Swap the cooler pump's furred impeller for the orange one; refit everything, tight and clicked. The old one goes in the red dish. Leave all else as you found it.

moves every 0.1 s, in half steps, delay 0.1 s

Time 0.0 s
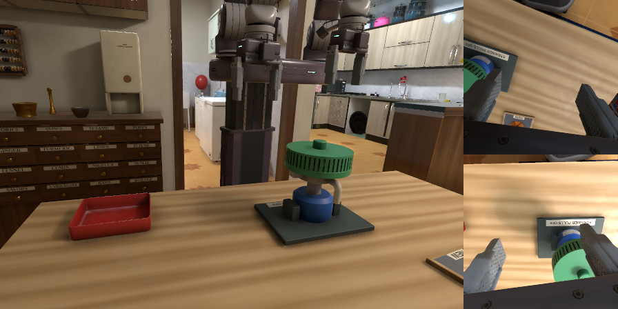C516 R513511409500600500589500545094e507389436 L574499432500600499590500545094e579389476

hold
R500504500 L500504500
R500518500e500518500 L500518500e500518500
R500536500e500536500 L500536500e500536500
R500548500e500548498 L500548500e500548498
R500552500e501550492 L500552500e499548496
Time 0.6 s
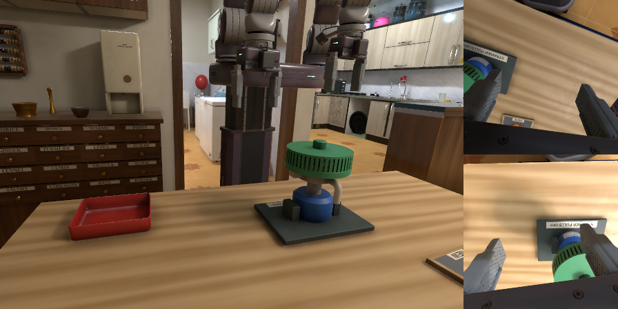C516 R513516409500600500589500545094e507393435 L574505432500600499590500545094e579393476

R500548500e501548496 L500550500e499546496
R498544500e500544500 L500544500e500542500
R498532500e499536508 L498532500e501538506
R500518500e498522512 L498516500e500526510
R500504500
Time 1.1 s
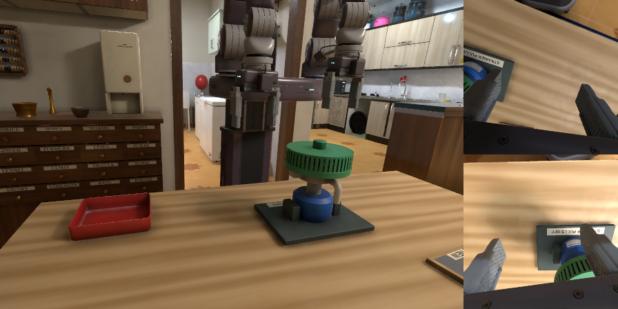C516 R513527409500600500589500545094e507405435 L574516432500600499590500545094e579404476

hold
hold
hold
R500490500
R500480500
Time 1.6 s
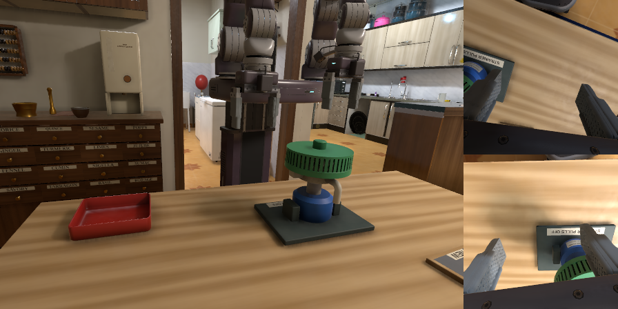C516 R513527409500600500589500545094e507406436 L574516432500600499590500545094e579405476

R500478500
R498480500 L500500500
hold
R500496498
hold
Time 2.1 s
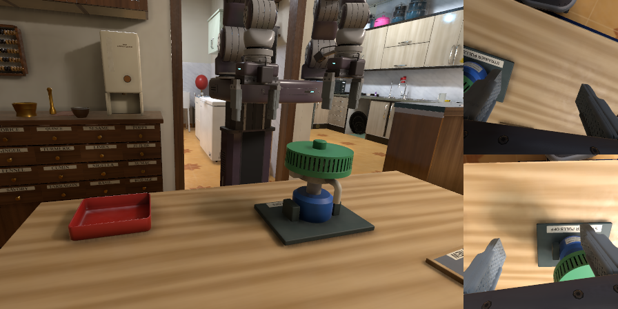C516 R513523409500600500589500545094e506403440 L574516432500600499590500545094e579405476

hold
hold
B500500496
B499499489
B498499480
B496499471
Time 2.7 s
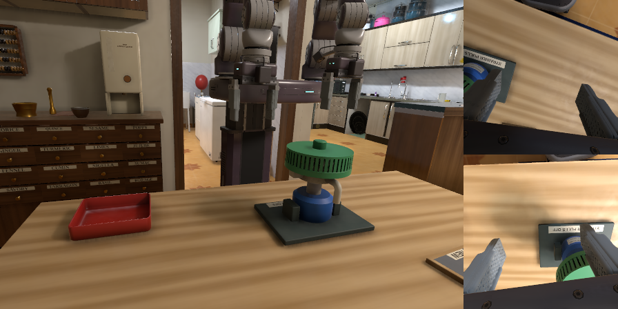C516 R511523409500600500590500543094e505403440 L572516431500600499590500543094e578405476

B495498463
R499498506500500500500 B495498456
B494498449
B493498442
B493497435
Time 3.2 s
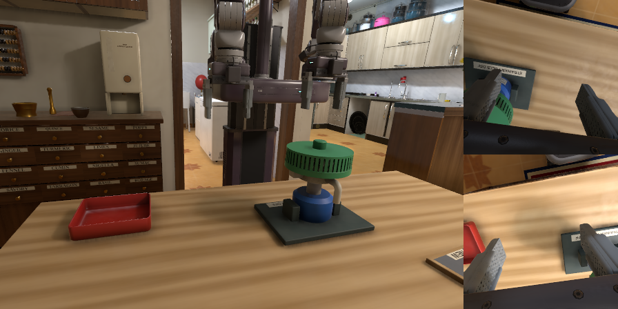C516 R493523416500600500596500529094e494403447 L557516428500600500596500528094e571405472

B493497430
B492496426
B491496422
B491496418
B491497416
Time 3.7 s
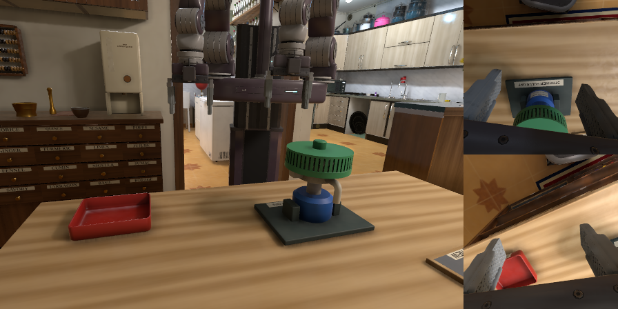C516 R467523433500600500600500502094e476403462 L531516428500600500600500502094e557405467

B491497414
B490496414
B490496414
B491496415
B491497416
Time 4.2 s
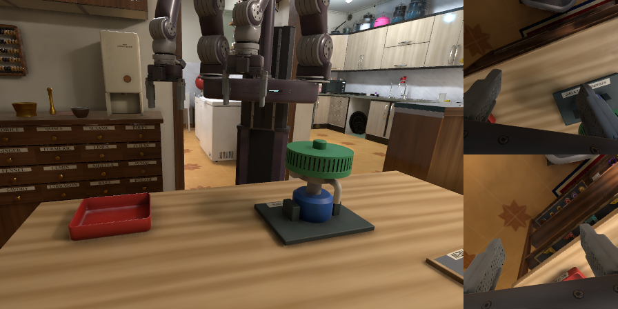C516 R443523462501600500596500471094e460403486 L503516437500600500596500471094e539405466

B491497419
B491497423
R504496502 B492496428
B493497432
B494497438
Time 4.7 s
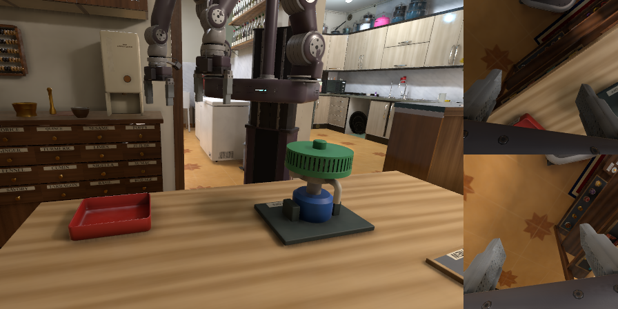C516 R430523493500600500584500446094e453403512 L480516452500600500584500446094e523405470

B494498444
B495498451
B495498458
B496498466
B497498474
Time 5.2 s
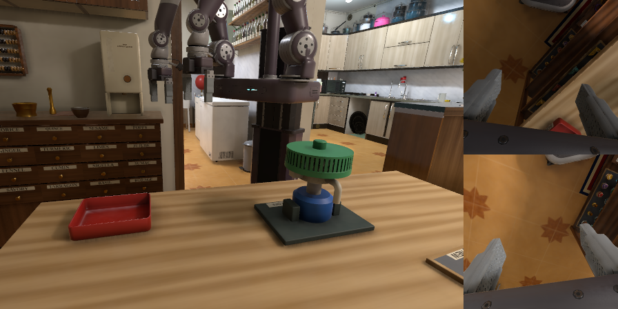C516 R426523515500600500572500431094e453403530 L468516465500600500572500431094e512405475

B498499482
B499500491
hold
hold
hold
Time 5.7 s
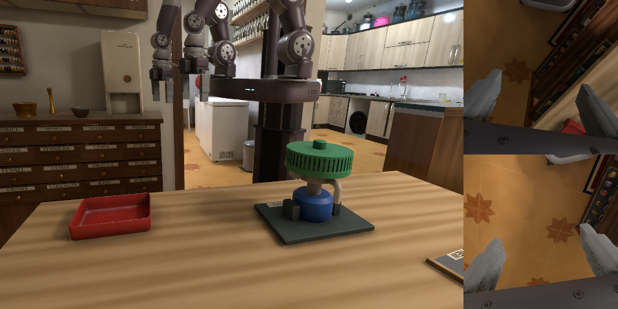C516 R426523520500600500569500428094e453403536 L466516468500600500569500428094e510405477

hold
hold
E509499
E532495
E565490
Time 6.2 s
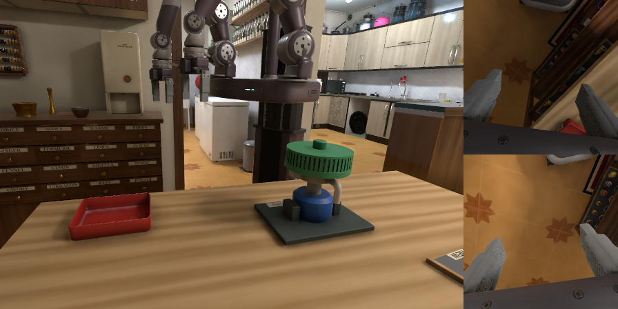C516 R426523520500600500569500428094e453403535 L466516468500600500569500428094e510405477

E599484
E626480
E642478
E643478
E630480
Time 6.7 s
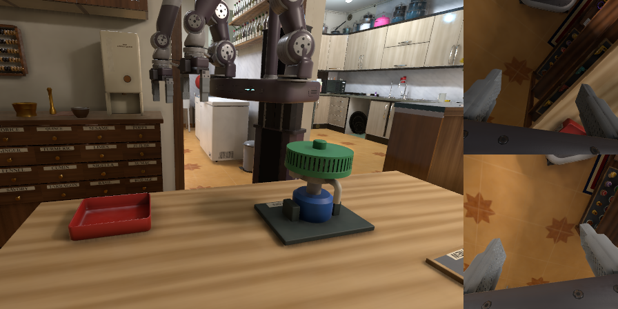C516 R426523520500600500569500428094e453403535 L466516468500600500569500428094e510405477

E604484
E569489
hold
hold
hold
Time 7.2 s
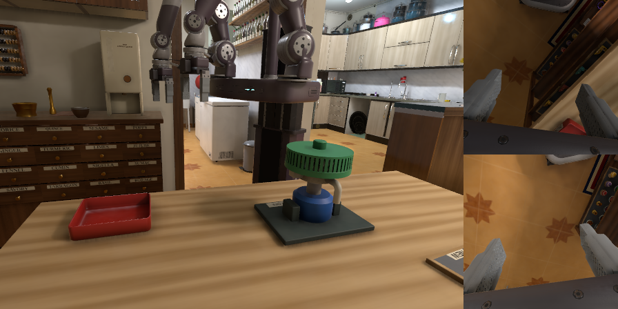C516 R426523520500600500569500428094e453403535 L466516468500600500569500428094e510405477

hold
hold
hold
L515498487
L532500470500500500460
L551500449500498500460
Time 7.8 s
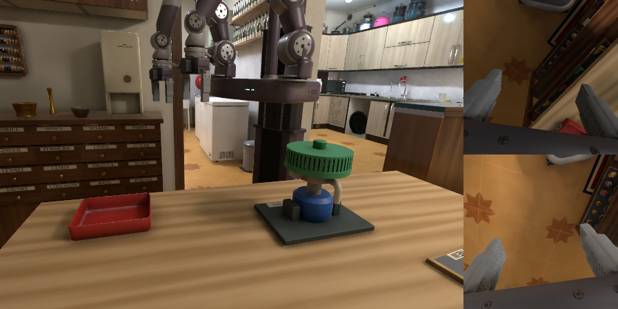C516 R426523520500600500569500428094e453403535 L467516466499600500569500428089e510405476

L566502434500496498471
L576502422500496500500
L581502417500496500500
L583500415498494498500
L583502415498494498500
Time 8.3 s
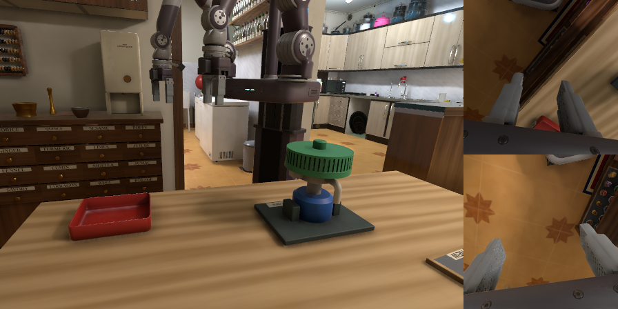C516 R426523520500600500569500428094e453403535 L485517448499600501572501430044e519403468

L583502417498494498500
L581502415498494498500
L581502415498494498500
L583502415498494498500
L583502415498494498500
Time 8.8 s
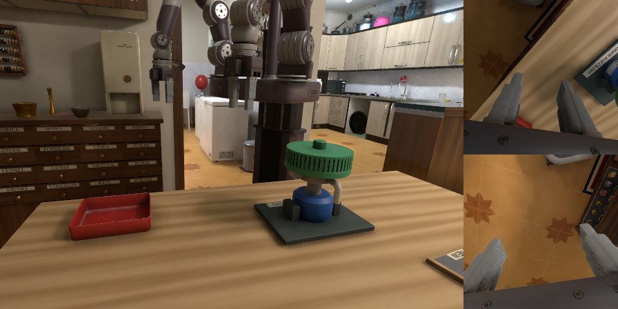C516 R426523520500600500569500428094e453403535 L505518425499600501575501434044e529403457

L581502415498494498500
L581502415498494498500
L581502415498494498500
L581502413498494498500
L581502413498494498500
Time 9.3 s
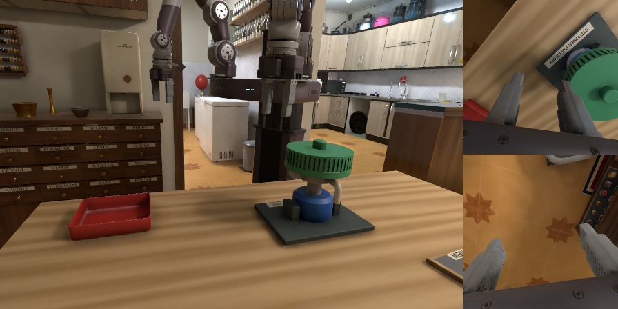C516 R426523520500600500569500428094e453403535 L526519403499600501579501438044e538406445

L579502417498494498500
L576500424498496498500
L559500441498496498500
L540500462498496498500
L519498481
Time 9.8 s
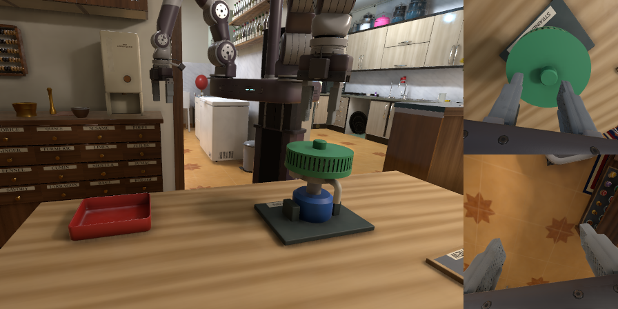C516 R426523519500600500569500428094e453403535 L544520384499600501581501442044e547413434

L508496494
hold
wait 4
L500498504
hold
L502496504
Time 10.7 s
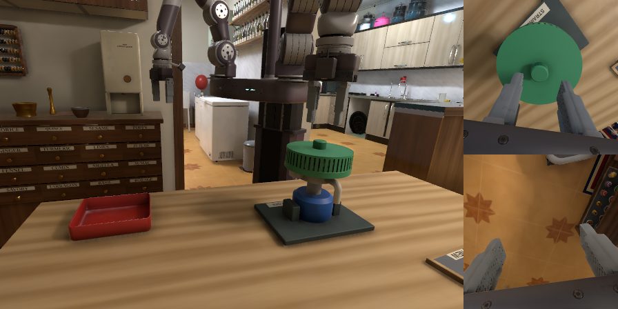C516 R426523519500600500569500428094e453403535 L546519382500600500582500442044e548414432

L502496504
hold
L500500502
L500512502
L500524502
L500534502
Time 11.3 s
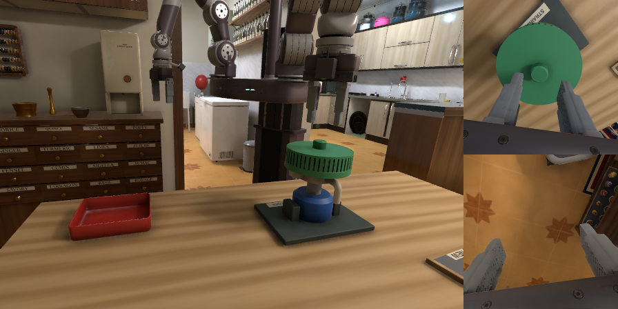C516 R426523520500600500569500428094e453403535 L546520383500600500582500442044e548414432

L500538502
L498536502
L498530502
L500522502
L502516502
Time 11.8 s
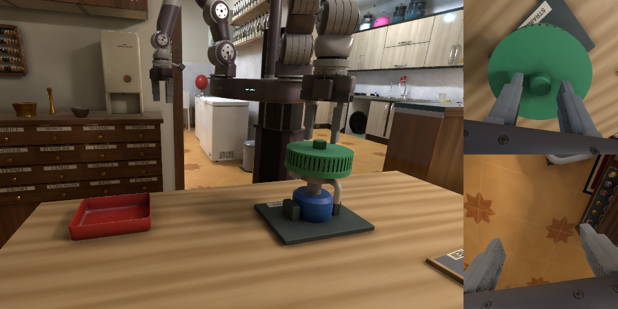C516 R426523519500600500569500428094e453403535 L545530382500600500582500442044e548419427

hold
hold
L500498504
L500498504500500500460
L500498502500500500460
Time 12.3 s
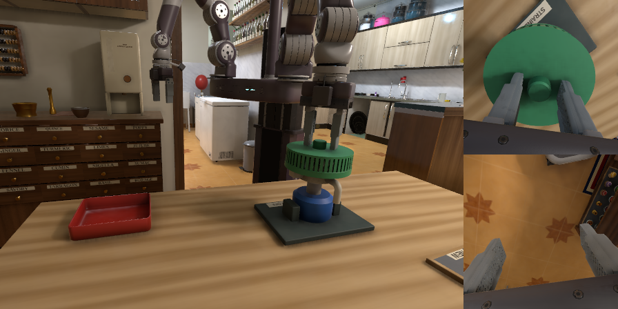C516 R426523520500600500569500428094e453403535 L545532382500600500582500442044e548421426

L500498502500500500460
hold
hold
L502498502498500500490
L502498502498500500490
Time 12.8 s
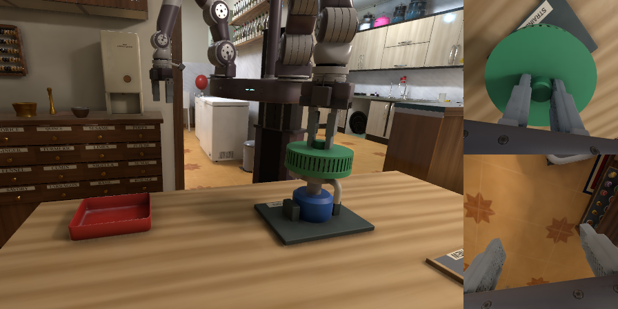C516 R426523520500600500569500428094e453403535 L545532383500600500582500442027e548421426

L502498502500500500490
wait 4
L502496502
L502490502
L502486502
L502480502
L502476502
L502476502
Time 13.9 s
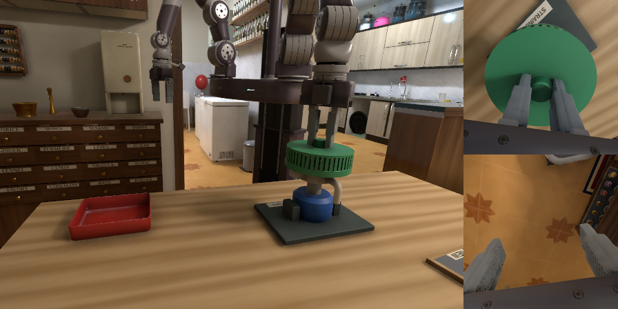C516 R426522519500600500569500428094e453403536 L545530382500600501582501442027e548420427

L500486502
L500488500
L500488500
L500486502
L500484504
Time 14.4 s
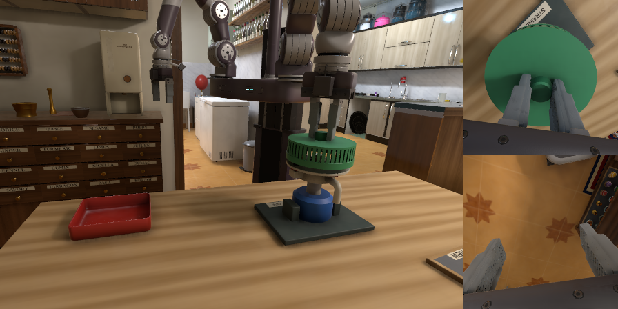C516 R426523519500600500569500428094e453403535 L545527382500600500582500443027e548418428

L500484504
L500486502
L500488502
L500490502
hold
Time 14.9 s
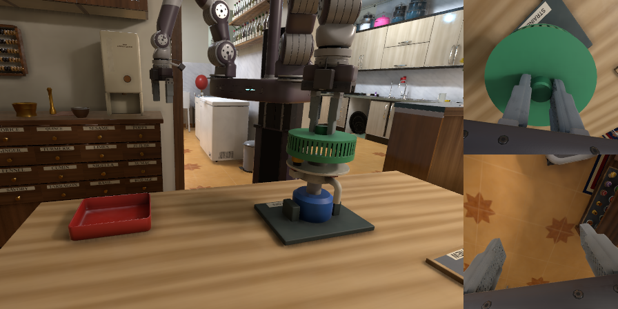C516 R426523519500600500569500428094e453403535 L545524382500600500582500443027e548416430

hold
hold
L502482504
L506470506498504500500
L521468513498512500500
L537478524500520500500
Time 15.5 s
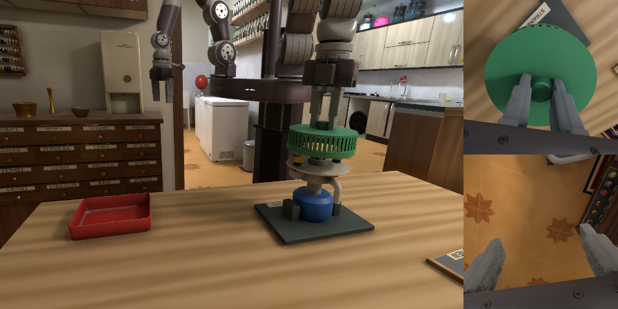C516 R426523519500600500569500428094e453403535 L546521383500600500581500442027e549414432

L558486535500524500500
L575494546500526498500
L587498551502528498500
L593500555502530498500
L595504557500532500500
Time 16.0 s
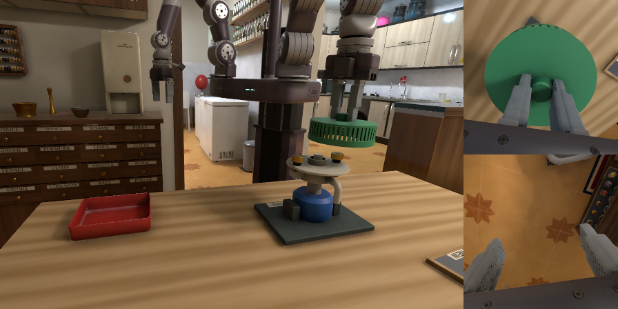C516 R426523520500600500569500428094e453403535 L561518391500600500567500426027e556409438

L593510557500532500500
L587528551500532498500
L577550546500532498500
L558576535502532498500
L539592524500530498500
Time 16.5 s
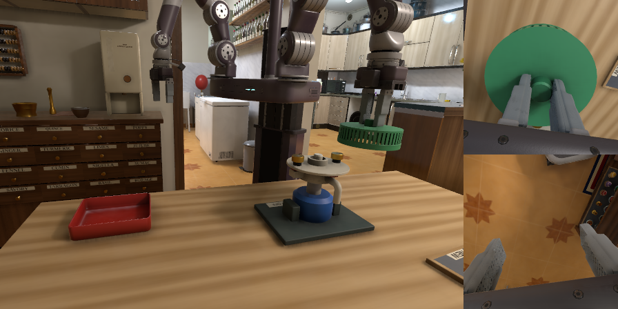C516 R426523520500600500569500428094e453403535 L584524405499600499543500410027e569410442

L521604513500530498500
L508606506500530498500
L500600502498528498500
L498592502498524498500
L498574502498516498500
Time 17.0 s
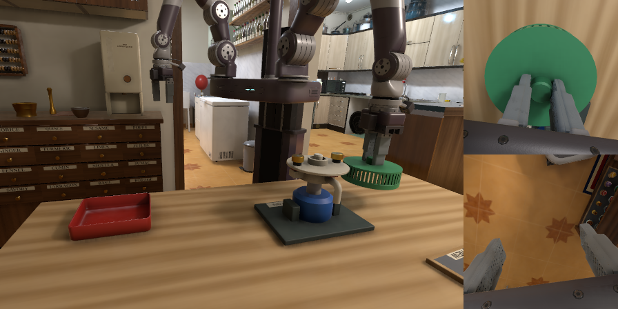C516 R426522519500600500569500428094e453403535 L590550407500600501517501402027e579428430

L498554502498510500500
L500536500
L500522502
L500510502
L498502504
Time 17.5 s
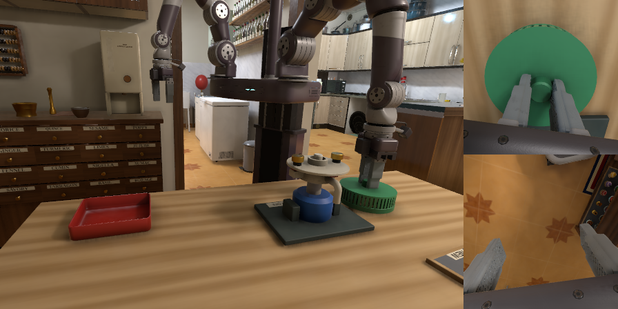C516 R426522519500600500569500428094e453403535 L590564407500600500509500400027e582440425

hold
L498500502500500500500
hold
hold
L500500502500500500518
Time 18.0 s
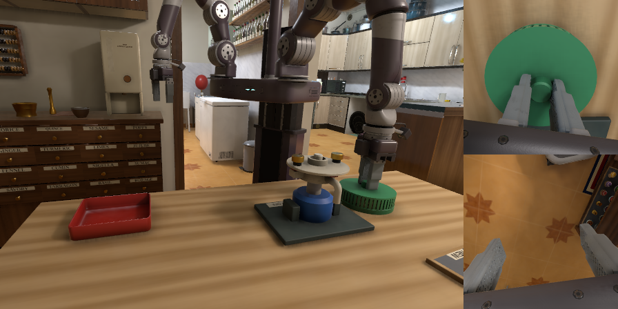C516 R426522520500600500569500428094e453403535 L590565407500600500509500400027e581440425

hold
hold
hold
L498494502
L498478502
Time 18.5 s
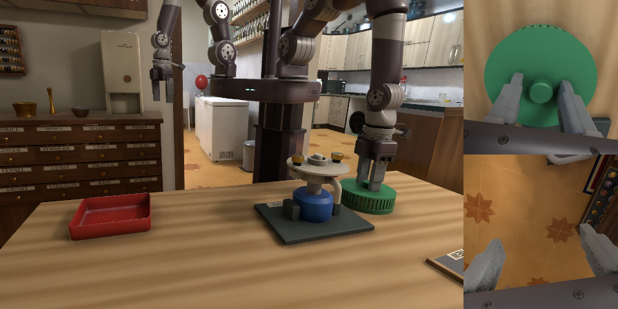C516 R426522520500600500569500428094e453403535 L590565408500600500509500400045e582440425

L498458502500502500500
L496432500500516500500
L490412497500534500500
L477400489500544500500
L461400482500550500500
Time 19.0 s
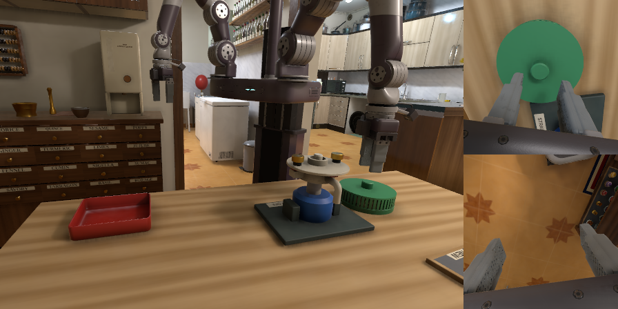C516 R426522520500600500569500428094e453403535 L589549407501600500493500400045e578429429

L442412471500554502500
L426430464500558502490
L411452455500560502500
L403470451500560500500
L399484448500562500500
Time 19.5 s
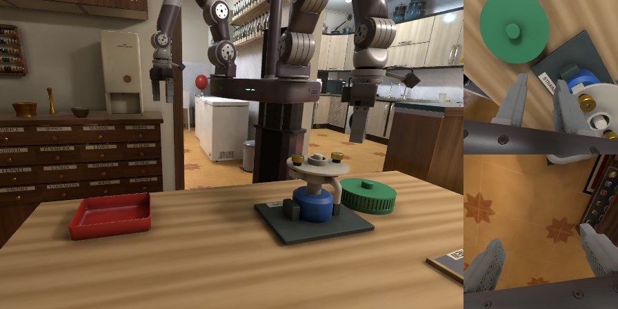C516 R426523520500600500569500428094e453403535 L571531398501600499446500416035e564415435

L397494450500562502500
L397498450500560502500
L399500450500560502500
L405500451500558502500
L416500459500554502500
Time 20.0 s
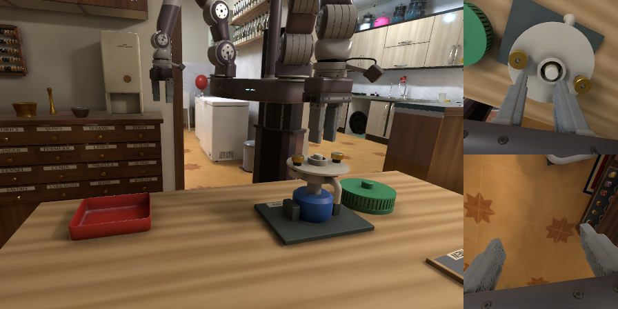C516 R426523520500600500569500428094e453403535 L545530384501600500410501456035e549418429

L440506471498548502500
L467512484498540502500
L486512495500526502500
L494504498
hold
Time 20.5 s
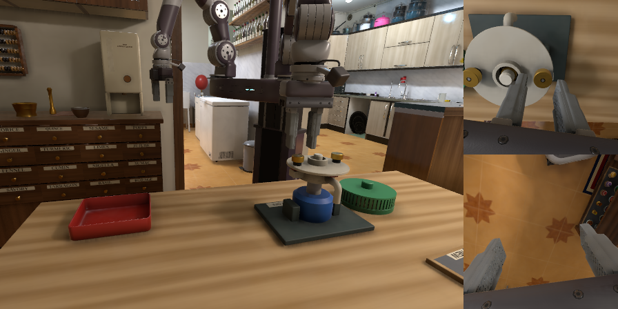C516 R426523520500600500569500428094e453403536 L534532379501600500401501488035e541423425

hold
hold
L500512502
L500524502
L500526502
L498520500
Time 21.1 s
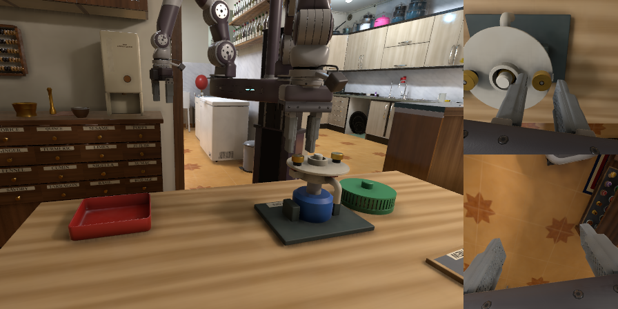C516 R426523520500600500569500428094e453403535 L533535379500600500401500488035e541425424

L498510502498502502500
L500502502
hold
hold
L500498502500500500466
